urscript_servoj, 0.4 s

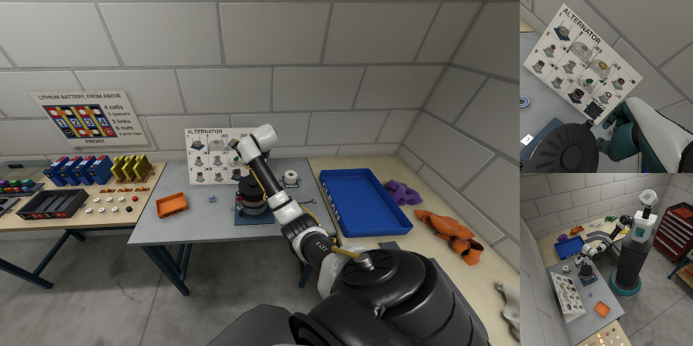R joints 32 22 91 4 -90 25, 558 -416 230, -1 0 -100, 86 -50 -1, 8, tips 15 30 124, 15 63 125, 6 44 74, -10 40 66, -21 39 60. Torso joints 443. Base. Head -37 41. Camera 60 -55 733, 60 -45 -66, -60 -80 0
servoj([0.5639, 0.3805, 1.5810, 0.0729, -1.5717, 0.4381])
rq_move(233)
set_thumb([0.015, 0.030, 0.124])
set_index([0.015, 0.063, 0.125])
set_middle([0.006, 0.044, 0.074])
set_ring([-0.010, 0.040, 0.066])
set_little([-0.021, 0.039, 0.060])
set_torso([0.443])
set_base([0.000, 0.000, 0.0000])
set_head([-0.6466, 0.7218])

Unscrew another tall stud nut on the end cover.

servoj([0.6612, 0.2640, 1.3899, -0.2098, -1.5712, 0.6783])
rq_move(232)
set_thumb([0.016, 0.030, 0.124])
